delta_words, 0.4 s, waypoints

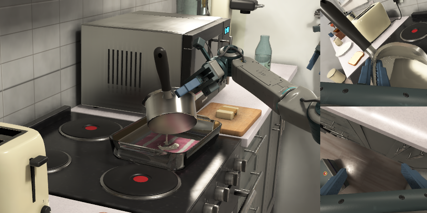R 656 457 2136, -42 90 -9, -15 3 99, 110. L 60 356 1309, -70 30 -65, -42 57 71, 9. Camera 1451, 1 29 96, 100 -4 0

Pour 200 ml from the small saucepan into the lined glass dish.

R right 1 tipaway 0 L right 1 up 4 away 6 tipnear 4 close 9
